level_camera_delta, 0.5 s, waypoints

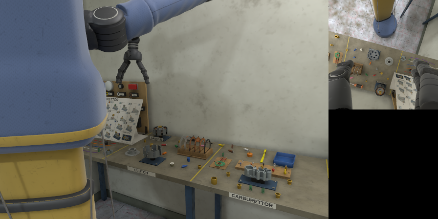R -189 135 1379, -7 99 -13, -94 -2 34, 152, tips 0 -92 177, 15 90 178, -15 90 178. Base. Camera 632, -1 22 97, 100 4 0

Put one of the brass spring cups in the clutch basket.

R688549533496514500500i500500500m500500500 B500500500
